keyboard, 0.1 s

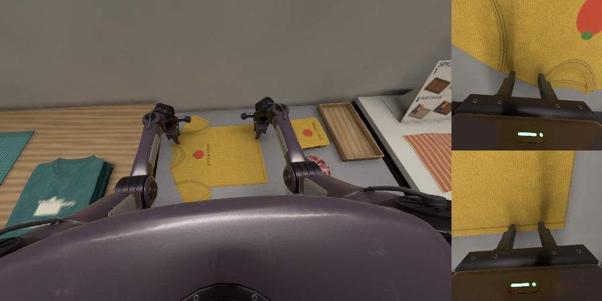R 173 704 482, 0 100 0, -8 0 100, 45. L -264 704 449, 0 100 0, 8 0 -100, 45. Base. Head -6 62. Camera 1482, 0 88 47, 100 0 0

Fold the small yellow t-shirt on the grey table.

R> f1 L> f1 s1
